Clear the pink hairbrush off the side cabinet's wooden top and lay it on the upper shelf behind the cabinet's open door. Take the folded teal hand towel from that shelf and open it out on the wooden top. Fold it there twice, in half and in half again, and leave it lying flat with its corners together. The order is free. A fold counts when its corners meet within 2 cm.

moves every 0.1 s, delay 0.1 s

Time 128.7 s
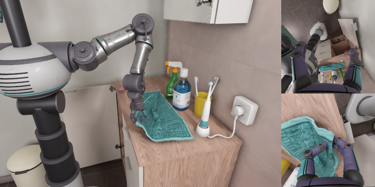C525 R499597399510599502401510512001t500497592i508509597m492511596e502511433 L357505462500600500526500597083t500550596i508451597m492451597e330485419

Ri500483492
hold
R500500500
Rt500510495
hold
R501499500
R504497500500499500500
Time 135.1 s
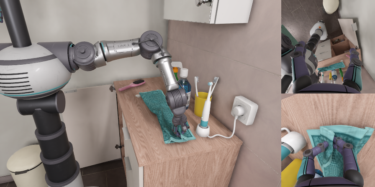C525 R541609393523597510404524485001t500497593i508508598m492511596e510527420 L357505462500600500526500597083t500550596i508451597m492451597e330485419

R509495501499506500500
R509496501499510500500
R508498501499513500500
R508500501499514500500t500504498i500489495m500492497
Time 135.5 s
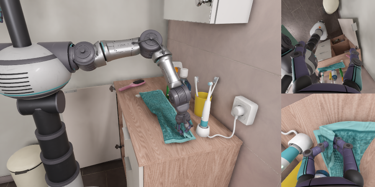C525 R545607393523597505403524497001t500497593i508508598m492511596e509526421 L357505462500600500526500597083t500550596i508451597m492451597e330485419

R507500501499513500500t500493502i500501498m500501499
R505500500500510500500t500486503i500509499m500507500
R505500499500507500500t500485503i500510499m500508500
R504500499500505500500t500489502i500509500
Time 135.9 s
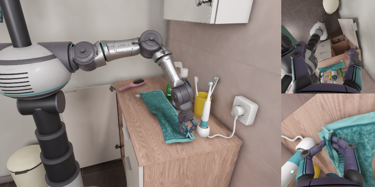C525 R547607393524597501403524511014t500488595i508512597m492514596e509527421 L357505462500600500526500597083t500550596i508451597m492451597e330485419

R504500499500505500500t500495500i500504500
R504500499500505500500t500499500m500501500
R504500499500505500500
R503500499500505500500
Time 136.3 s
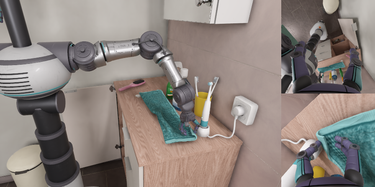C525 R549607393524597499405524518026t500481596i508518597m492519596e510527421 L357505462500600500526500597083t500550596i508451597m492451597e330485419

R503500500500505500500
R503499500
R502499500500502500500
hold
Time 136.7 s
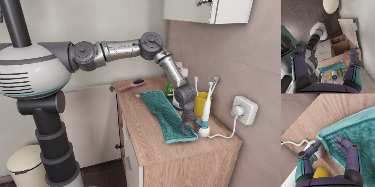C525 R550607393524597498406524524026t500481596i508518597m492519596e510528421 L357505462500600500526500597083t500550596i508451597m492451597e330485419

hold
R500496499
R500492499
R498488499500498500500
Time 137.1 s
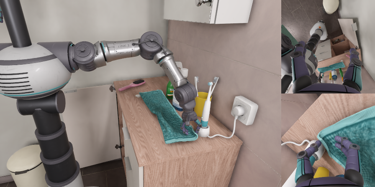C525 R550606393524597498406524524026t500481596i508518597m492519596e510528421 L357505462500600500526500597083t500550596i508451597m492451597e330485419

R495488500499495500500
R489493500499490500500
R484499499499486500500e498491501
R482504500498484500500e499492498
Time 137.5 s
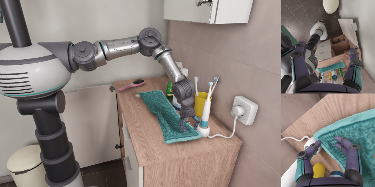C525 R547603392524597499404524514026t500481596i508518597m492519596e509525423 L357505462500600500526500597083t500550596i508451597m492451597e330485419

R482507500498485500500
R484510499499488500500
R487512499499493500500
R490511499500497500500
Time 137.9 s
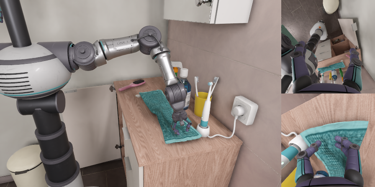C525 R540606392524597502403524495026t500481596i508518597m492519596e509523422 L357505462500600500526500597083t500550596i508451597m492451597e330485419

R491508498500499500500
R490504498
R489501498
R487500497
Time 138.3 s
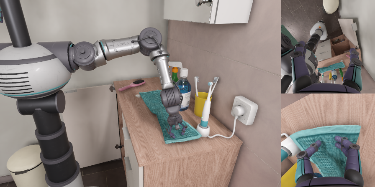C525 R536609392524597502403524494026t500481596i508518597m492519596e509524421 L357505462500600500526500597083t500550596i508451597m492451597e330485419

R485500496
R485499496
R487499497
R490496498
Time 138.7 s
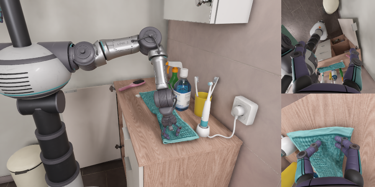C525 R530609390524597502403524494026t500481596i508518597m492518596e509524422 L357505462500600500526500597083t500550596i508451597m492451597e330485419

R493492499
R495486501
R498482502
R499483502
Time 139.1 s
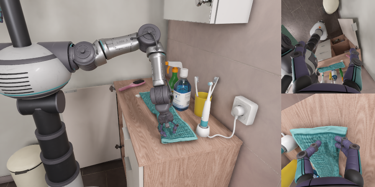C525 R527605390524597502403524494026t500481596i508518597m492518596e508521424 L357505462500600500526500597083t500550596i508451597m492451597e330485419

R500488502
R500494501
R500498500
hold
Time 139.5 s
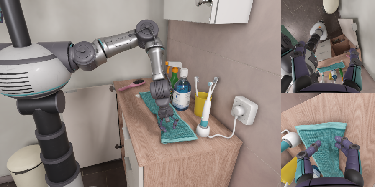C525 R527601391524597502403524494026t500481596i508518597m492518596e506518426 L357505462500600500526500597083t500550596i508451597m492451597e330485419

hold
R502500505500499500500
R504500512e498494500
R506500521501499501500
R508500529502498501500
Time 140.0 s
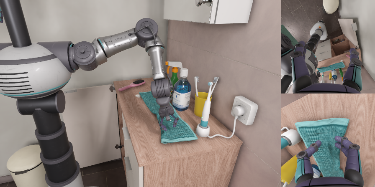C525 R528601394524597502403524493026t500481596i508518597m492518596e506517426 L357505462500600500526500597083t500550596i508451597m492451597e330485419

R510500534502497501500
R511500536501497502500
R511500536501497502500
R510501535502498501500
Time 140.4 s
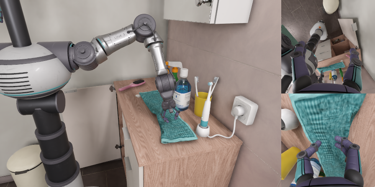C525 R532601409521598505403522489026t500481596i508518597m492518596e504513429 L357505462500600500526500597083t500550596i508451597m492451597e330485419

R510501535502498501500
R509500532501498501500
R507500525501498501500
R505500516
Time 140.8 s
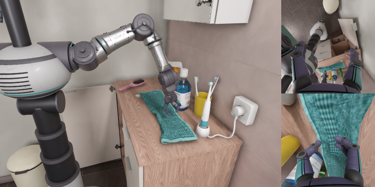C525 R536601423520598508403521487026t500481596i508518597m492518596e502512433 L357505462500600500526500597083t500550596i508451597m492451597e330485419

R502500508
hold
hold
hold
R499504501499499499500e502500496
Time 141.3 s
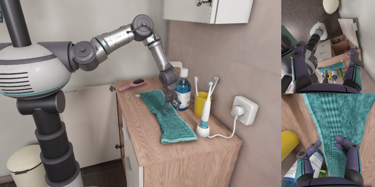C525 R537601426519598509403520486026t500481596i508518597m492518596e501513435 L357505462500600500526500597083t500550596i508451597m492451597e330485419

R497508503498499498500e503501494
R494513504498500497500e505504493
R492516504497501497500e505507495
R489515501e502508503
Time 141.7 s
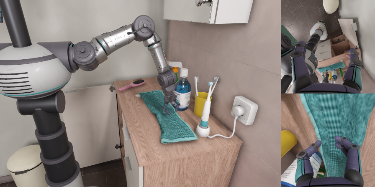C525 R536605427523597506404523485026t500481596i508518597m492518596e503514433 L357504462500600500526500597083t500550596i508451597m492451597e330485419

R487511499498500499500
R486505497
R485501496
R484500496
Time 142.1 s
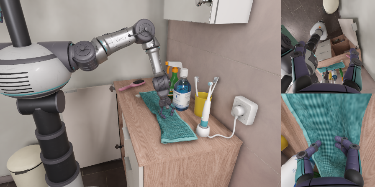C525 R531609427524597504404524485026t500481596i508518597m492518596e502517437 L357505462500600500526500597083t500550596i508451597m492451597e330485419

R484500496
R485499497
R487498497
R491493498
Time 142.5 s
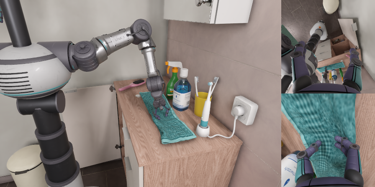C525 R524609425524597504404524485026t500481596i508518597m492518596e499517442 L357505462500600500526500597083t500550596i508451597m492451597e330485419

R494488500501500500500m500501501
R496484506503500501500
R496482511504500503500
R495485518508499506500m500499500e500477481
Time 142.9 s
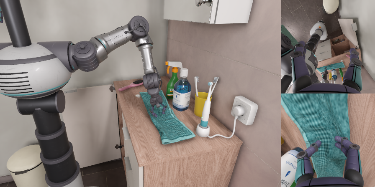C525 R521605426523597505404524485026t500481596i508518597m492519597e496513443 L357505462500600500526500597083t500550596i508451597m492451597e330485419

R493490525512499509500
R492494531513499510500
R492496535511499510500e502495492
R492498539508498510500e497501507
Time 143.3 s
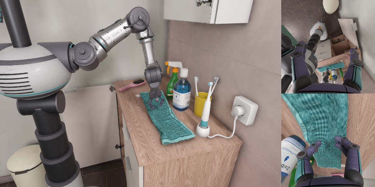C525 R518600436512597520402515487026t500481596i508518597m492518597e497506435 L357505462500600500526500597083t500550596i508451597m492451597e330485419

R492499542505498509500
R493499545503498508500
R494499546501499506500
R496500546497501501500
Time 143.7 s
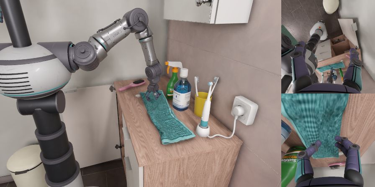C525 R515599454499596529401503485026t500481596i508518597m492518597e495507440 L357505462500600500526500597083t500550596i508451597m492451597e330485419

R499501546493502495500
R501502546490503490500
R502504546489504488500
R503504546489504488500
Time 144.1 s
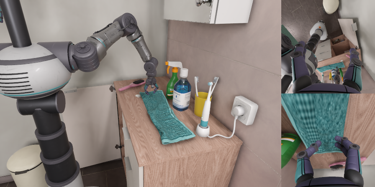C525 R515600473505598520401507486026t500481596i508518597m492518597e481513457 L357505462500600500526500597083t500550596i508451597m492451597e330485419

R502504543490504488500
R501503533492504491500
R501502521495503494500
R501500510497502497500
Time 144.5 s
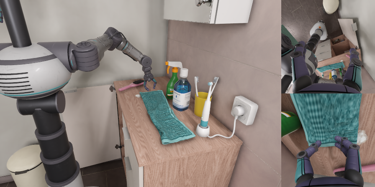C525 R516602492522597503403522489026t500481596i508518597m492518597e464531468 L357505462500600500526500597083t500550596i508451597m492451597e330485419

hold
hold
R501500500
hold
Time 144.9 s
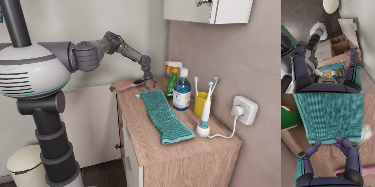C525 R516602493524597501403524490026t500481596i508518597m492518597e464532468 L357505462500600500526500597083t500550596i508451597m492451597e330485419

hold
R500502499
R500505499
R499510499
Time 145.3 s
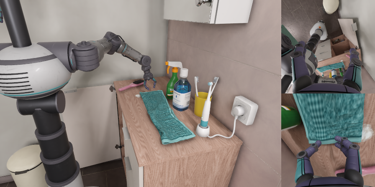C525 R516602493524597502403524490026t500481596i508518597m492518597e464532468 L357505462500600500526500597083t500550596i508451597m492451597e330485419

R499514499
R499513498
R498511498
R494506499
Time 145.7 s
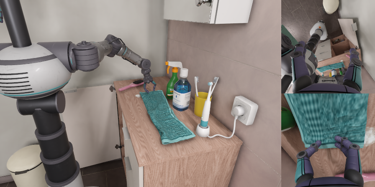C525 R516607493524597502403524490026t500481596i508518597m492518597e465536468 L357505462500600500526500597083t500550596i508451597m492451597e330485419

R491503500
R488500500
R486500500
R486499499m500501500
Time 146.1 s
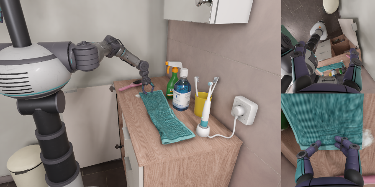C525 R512609492524597502403524490026t500481596i508518597m492518597e462536469 L357505462500600500526500597083t500550596i508451597m492451597e330485419

R487499499
R490500499
R494500500
hold
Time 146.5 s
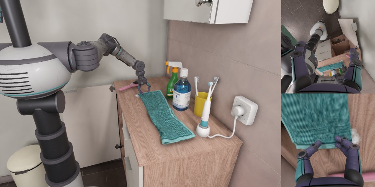C525 R507609492524597502403524490026t500481596i508518597m492518597e458534469 L357505462500600500526500597083t500550596i508451597m492451597e330485419

R499499500
hold
hold
R498500499
R496500499
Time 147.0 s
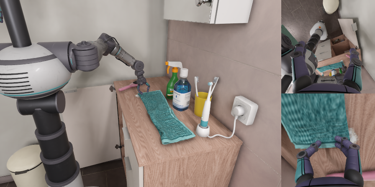C525 R506609492524597502403524490026t500481596i508518597m492518597e457534470 L357505462500600500526500597083t500550596i508451597m492451597e330485419

R493500499
R491500499
R492501499
R494500500e497497500
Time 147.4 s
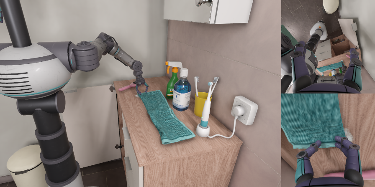C525 R503609492524597502403524490026t500481596i508518597m492518597e454533470 L357505462500600500526500597083t500550596i508451597m492451597e330485419

R497500500e500497500
hold
hold
hold
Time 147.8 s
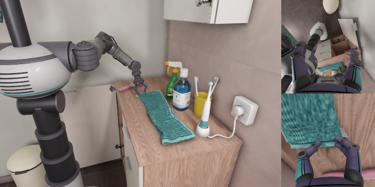C525 R502609492524597502403524490026t500481596i508518597m492518597e454532470 L357505462500600500526500597083t500550596i508451597m492451597e330485419

R500496500
R501491500t500498500i500502500m500502500
R502487500501502500500t500495500i500506500m500505500
R503485501501506500500t500492500i500508500m500508500
R504488502502513499500i500507500
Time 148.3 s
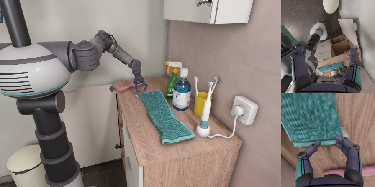C525 R502606492524597502403524491029t500479596i508520597m492520597e454530470 L357505462500600500526500597083t500550596i508451597m492451597e330485419

R505493502503520499500
R507496502503524500500
R508498503504525500500
R508499502504525500500
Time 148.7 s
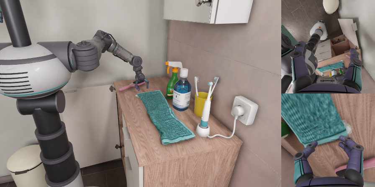C525 R504602493524597499405524517042t500473596i508526597m492526597e453531470 L357505462500600500526500597083t500550596i508451597m492451597e330485419

R507499502504525500500
R507499503503526500500
R507499503503526499500
R508499502504526499500
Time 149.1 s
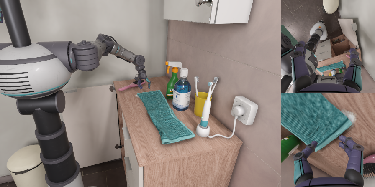C525 R508602494523597495418522552042t500473596i508527597m492526597e456535470 L357505462500600500526500597083t500550596i508451597m492451597e330485419

R507499502504525500500
R507499503504525500500
R508499503504526499500
R507499503504525499500
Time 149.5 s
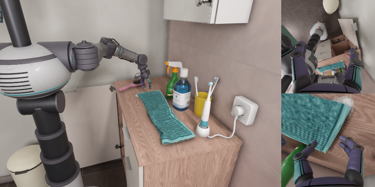C525 R511602495521597491447519583042t500473596i508527597m492526597e461539469 L357505462500600500526500597083t500550596i508451597m492451597e330485419

R507499502503523500500
R505499501503517500500
R503499501502511500500
hold
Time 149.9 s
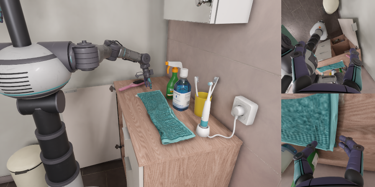C525 R513602496519598490471515595042t500473596i508527597m492526597e464541468 L357505462500600500526500597083t500550596i508451597m492451597e330485419

R501500500500502500500
hold
hold
R501504500
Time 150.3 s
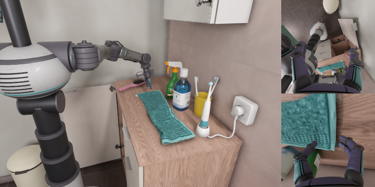C525 R514602496519598489477515596042t500473596i508527597m492526597e465541468 L357505462500600500526500597083t500550596i508451597m492451597e330485419

R503509500
R505514501
R506518501
R505518501
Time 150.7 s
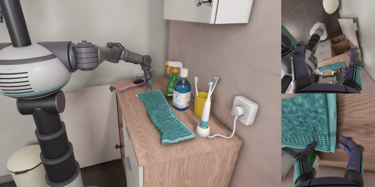C525 R515605496519598489476515596042t500473596i508527597m492526597e467544467 L357505462500600500526500597083t500550596i508451597m492451597e330485419

R503514501
R500509500
R498505499
R495502499
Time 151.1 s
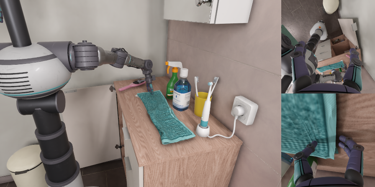C525 R516611497519598489477515596042t500473596i508527597m492526597e472549464 L357505462500600500526500597083t500550596i508451597m492451597e330485419

R492501498
R493501498499499500500
R495501498i500501501
R497501498
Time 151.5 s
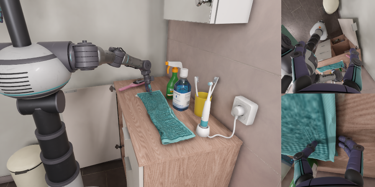C525 R514612496519598490476515596042t500473596i508525596m492526597e469549465 L357505462500600500526500597083t500550596i508451597m492451597e330485419

hold
Ri500502501
hold
hold
R499502499497500499500
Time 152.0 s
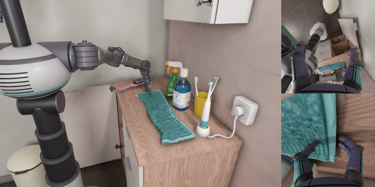C525 R513612496519598489476515596042t500473596i508525596m492526597e468548466 L357505462500600500526500597083t500550596i508451597m492451597e330485419

R499503499496500499500i500503502
R500503499496500499500
R500503498t500502500i500499501m500498500
R500503497498500500500t500504500i500498501m500497500
